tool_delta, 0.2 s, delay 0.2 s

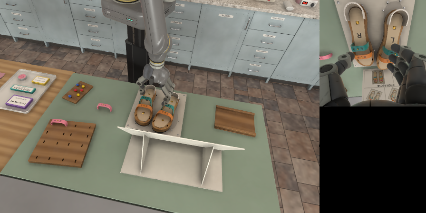R 17 710 705, -1 100 1, 95 1 -33, 92, tips 0 -61 176, 30 54 178, 0 54 178, -30 54 178. Base. Camera 847, 4 75 66, 100 -6 0

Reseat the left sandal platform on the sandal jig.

R519564508500500504497t500503500i500501500m500501500r500500500 B500500500
